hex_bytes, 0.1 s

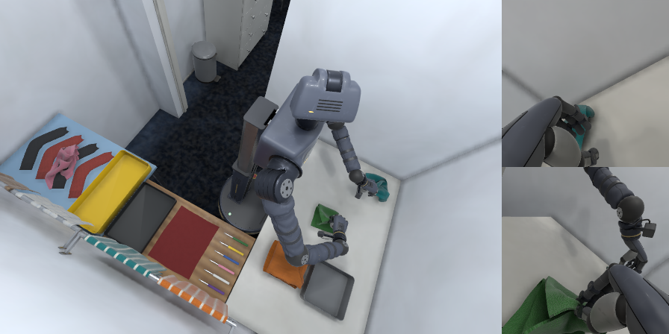R 606 1222 201, 13 94 31, 36 -34 87, 0, tips 17 38 124, 22 52 126, 4 48 125, -13 47 122, -27 49 109. L 828 1198 351, 25 97 -6, -94 26 21, 28, tips 15 -25 125, 21 -69 125, 4 -68 125, -12 -68 122, -27 -71 109. Base. Camera 2085, 11 92 38, 99 -12 0

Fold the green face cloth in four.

8057D98127CA8097F1FFF800800800800800800800800800800800800800800800800800800800800800B48800800800800800800800800800800800800800800800800800800
